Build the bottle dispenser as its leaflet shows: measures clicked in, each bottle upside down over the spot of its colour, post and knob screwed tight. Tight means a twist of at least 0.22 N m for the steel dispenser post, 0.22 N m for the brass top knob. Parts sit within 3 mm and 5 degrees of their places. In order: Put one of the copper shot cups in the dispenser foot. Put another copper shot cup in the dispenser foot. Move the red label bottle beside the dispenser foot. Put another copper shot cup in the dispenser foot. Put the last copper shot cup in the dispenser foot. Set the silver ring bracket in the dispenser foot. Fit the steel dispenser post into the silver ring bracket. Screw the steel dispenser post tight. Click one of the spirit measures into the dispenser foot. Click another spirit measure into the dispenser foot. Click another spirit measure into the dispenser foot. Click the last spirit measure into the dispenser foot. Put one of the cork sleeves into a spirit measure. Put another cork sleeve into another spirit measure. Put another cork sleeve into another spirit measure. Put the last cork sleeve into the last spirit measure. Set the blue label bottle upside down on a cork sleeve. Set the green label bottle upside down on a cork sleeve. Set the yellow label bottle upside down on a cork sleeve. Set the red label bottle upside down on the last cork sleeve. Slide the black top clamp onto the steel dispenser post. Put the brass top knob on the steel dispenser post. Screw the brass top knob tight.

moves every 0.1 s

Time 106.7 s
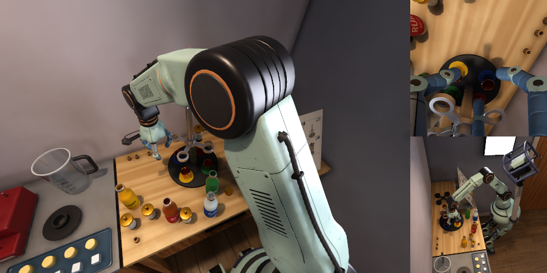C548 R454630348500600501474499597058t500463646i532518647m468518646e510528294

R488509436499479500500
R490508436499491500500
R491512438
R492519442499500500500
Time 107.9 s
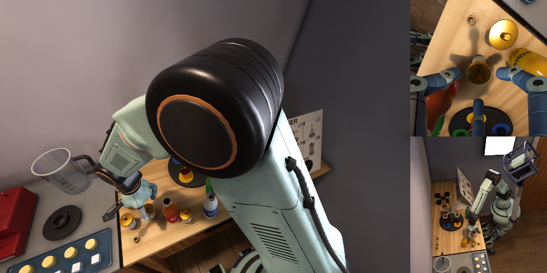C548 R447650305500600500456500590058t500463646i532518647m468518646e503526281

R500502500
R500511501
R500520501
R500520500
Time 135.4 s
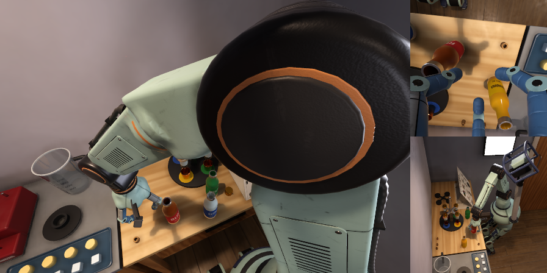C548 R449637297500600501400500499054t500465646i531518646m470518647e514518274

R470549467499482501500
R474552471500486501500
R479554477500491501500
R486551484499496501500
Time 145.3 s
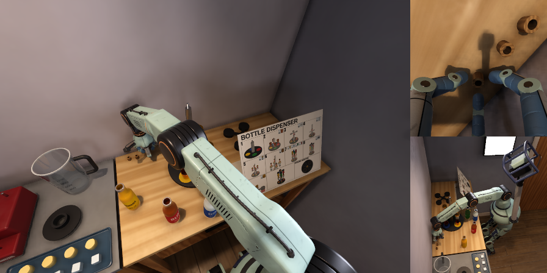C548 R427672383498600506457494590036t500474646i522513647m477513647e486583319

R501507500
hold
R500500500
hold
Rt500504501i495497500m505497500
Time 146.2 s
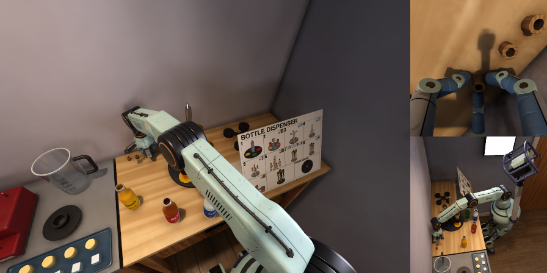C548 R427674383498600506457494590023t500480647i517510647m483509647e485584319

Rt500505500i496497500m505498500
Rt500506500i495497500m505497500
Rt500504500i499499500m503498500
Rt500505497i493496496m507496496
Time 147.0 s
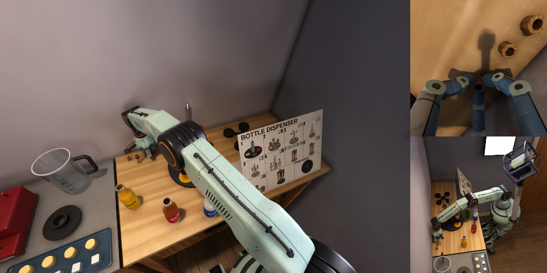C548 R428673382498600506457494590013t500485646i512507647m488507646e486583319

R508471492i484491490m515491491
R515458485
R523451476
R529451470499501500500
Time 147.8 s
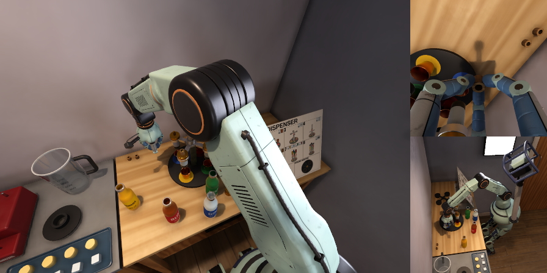C548 R448638361497600506460493591012t500486646i512507646m488507646e504536301

R538459464499502499500
R538461466499502499500
R540465473499502499500
R542470483499502499500
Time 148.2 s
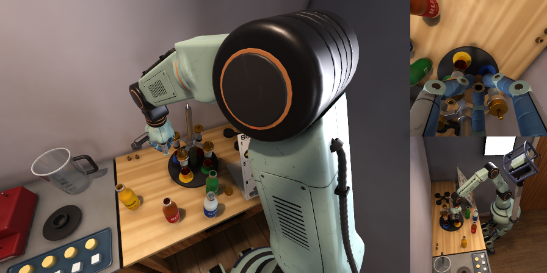C547 R465622347497600507462493592012t500486646i512507646m488507646e520520286

R549479499499503499500
R555489513
R557498524499502499500
R556504529
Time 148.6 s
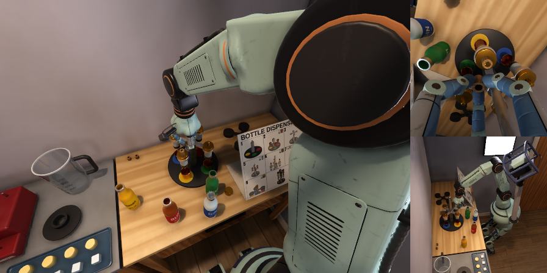C547 R487616350497600506465493593012t500486646i512507646m488507646e531515281

R548509527
R537511521t500512494i485490490
R521509513
R508506505
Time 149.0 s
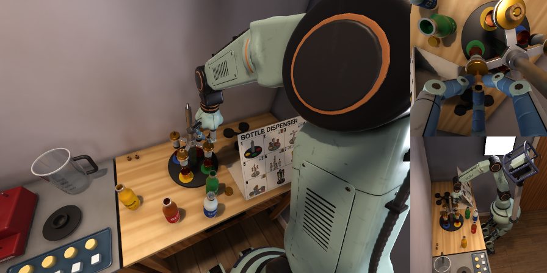C548 R504620359498600506466494594012t500486646i512507646m488507646e534516284

R501503501
hold
hold
R499502501498500499500
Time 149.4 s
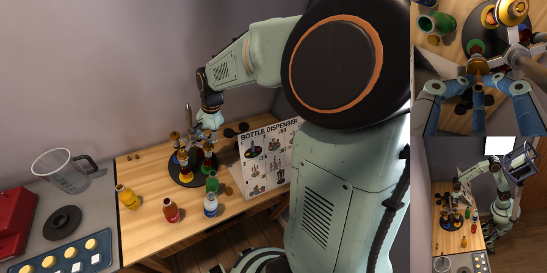C548 R504620359498600506465494594012t500486646i512507646m488507646e534516285

R499504501496500499500
R499505501
R500504500
R501503499
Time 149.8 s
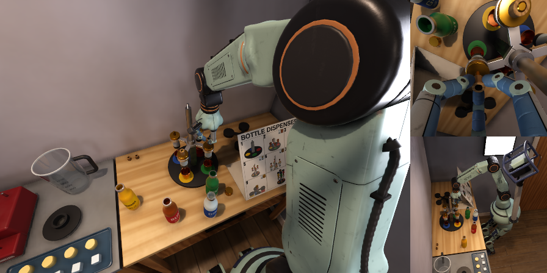C548 R504622359499600502465498594012t500486646i512507646m488507646e533517287

R500502500
R500502500
R500501500
hold
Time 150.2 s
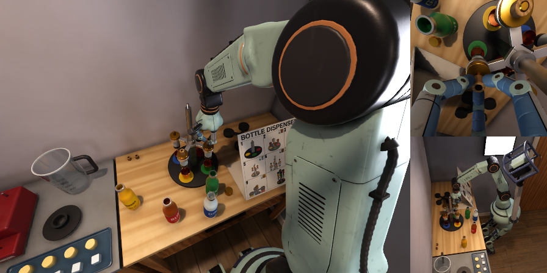C548 R504623359499600502465498594012t500486646i512507646m488507646e532517288

hold
R500505500
R500511500
R500511500
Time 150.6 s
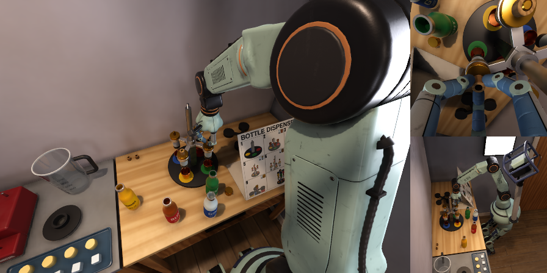C548 R504625359499600502465498594012t500486646i512507646m488507646e532518289

R500508501
R500504500
hold
hold
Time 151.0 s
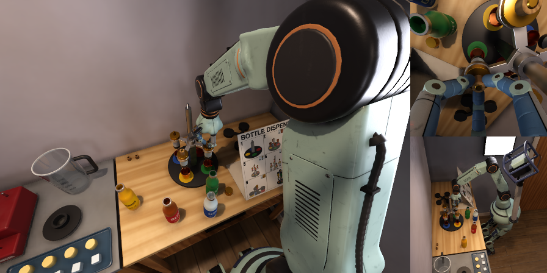C548 R504627359499600502465497594013t500485646i513507646m488507646e532518290

hold
R500500500t500506497i492495496m508496496
Rt500499500i499500500m501500500
R500499500t500498500i502501500m498501500
R500498500t500496500i503502500m496502500
R499492500t500490500i509505500m491505500
R497486498i509505500m491505500
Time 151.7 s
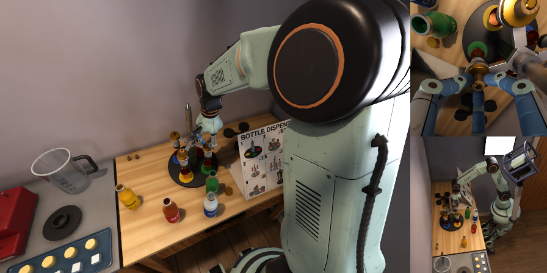C548 R504626359499600502465498594023t500480647i516509646m484509646e532518289

R491479493t500494500i506504500m494504500
R482477485
R468484475500500501500
R455493469500499501500
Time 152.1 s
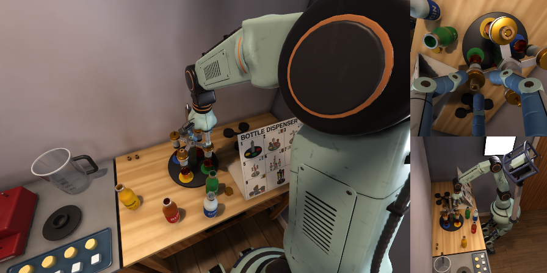C548 R495617353499600503465497594036t500474647i522513647m478513646e532515283

R445500474501498502500
R440505483502497503500
R437508495502496503500
R436510504503496503500
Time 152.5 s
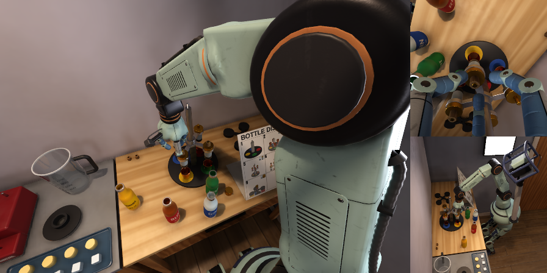C547 R470619345496600505462493592036t500474647i522513647m478513646e524518284

R436513511503497503500
R439517515503497504500
R442524519503496504500
R446530522504496504500
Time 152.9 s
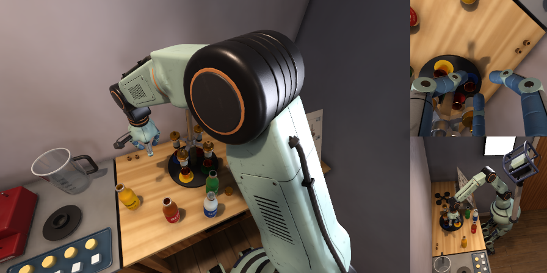C548 R444626351492599509457488590036t500474647i522513647m478513646e508528293

R449536524504496504500
R453539525504496503500
R456543526503497503500
R459545526
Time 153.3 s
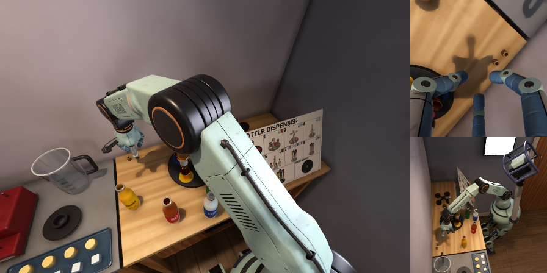C548 R423642362488598513453483587036t500474647i522513647m478513646e492547303

R461546526502499502500
R464545525
R469541522
R476535518
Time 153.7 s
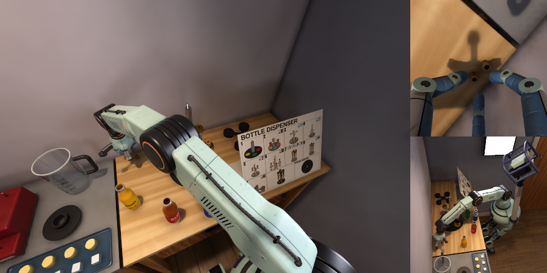C548 R408660372487598514453482586036t500474647i522513647m478513646e480575310

R486524511
R494514506
R498506503
hold
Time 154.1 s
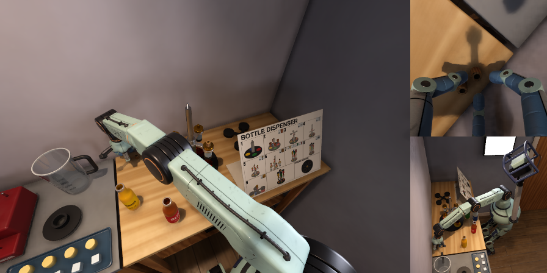C548 R404667375487598514453481586036t500474647i522513647m478513646e477588311

hold
hold
R500507500
R500514500
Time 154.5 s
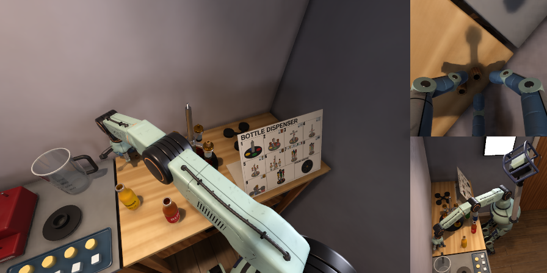C548 R404668375487598515453481586036t500474647i522513647m478513646e477588311

R500516501
R500513501
R500507500
hold
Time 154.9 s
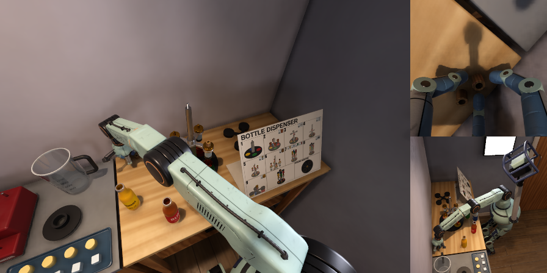C548 R404673375487598515453481586036t500474647i522513647m478513646e477592312

hold
Rt500505500i496497500m504497500
hold
Rt500505500i496497500m504497500
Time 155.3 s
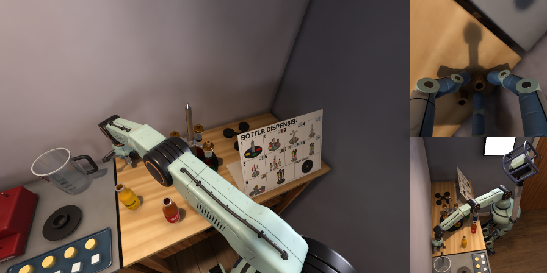C548 R404673375487598515453481586028t500478647i519511647m481511647e477592312

Rt500505500i496498500m504497500
Rt500505500i496498500m504498500
Rt500505500i496498500m504498500
Rt500505500i496497500m504498500
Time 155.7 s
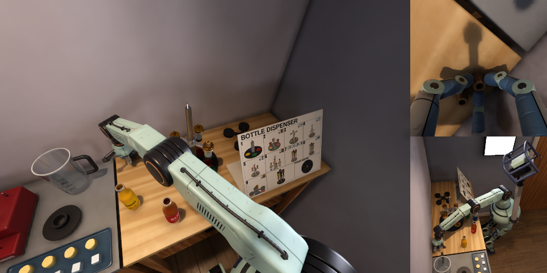C548 R404673375487598515453481586018t500484647i515509647m485509647e477592312

Rt500505500i496497500m504498500
Rt500501500i499500500m505497500
Rt500504498i494497497m506497497
Rt500509495i487493493m512493493
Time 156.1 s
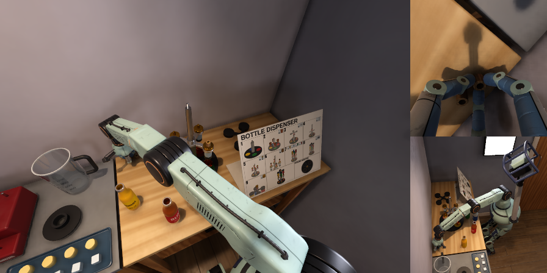C548 R404673375487598515453481586014t500486647i514508647m487507647e477592312

Ri487493493
R500498500m510494494
R503486500m510495494
R507471500
